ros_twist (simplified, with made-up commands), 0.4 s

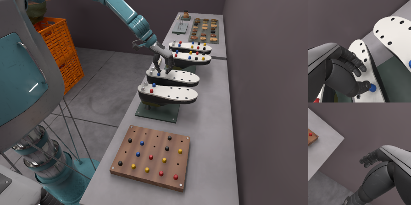R 405 -198 240, 0 0 -100, 100 0 0, 96, tips 15 -12 123, 21 106 124, 4 106 125. L 417 463 133, 1 -1 -100, -97 -23 0, 20, tips 16 -30 123, 24 -66 126, 6 -65 125. Base. Camera 627 -218 586, -26 68 -68, 94 34 -1

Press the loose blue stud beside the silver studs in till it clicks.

right_twist: {linear: {x: 0.000, y: 0.000, z: 0.000}, angular: {x: 0.00, y: 0.00, z: 0.00}}
right_gripper: {position: 0.096}
right_thumb: {thumb_x: 0.000, thumb_y: 0.000, thumb_z: 0.000}
right_index: {index_x: 0.000, index_y: 0.000, index_z: 0.000}
right_middle: {middle_x: 0.000, middle_y: 0.000, middle_z: 0.000}
left_twist: {linear: {x: 0.007, y: -0.020, z: 0.060}, angular: {x: 0.00, y: 0.00, z: 0.00}}
left_gripper: {position: 0.024}
left_thumb: {thumb_x: -0.003, thumb_y: 0.005, thumb_z: 0.004}
left_index: {index_x: 0.000, index_y: 0.000, index_z: 0.000}
left_middle: {middle_x: 0.000, middle_y: 0.000, middle_z: 0.000}
cmd_vel: {linear: {x: 0.000, y: 0.000}, angular: {z: 0.000}}
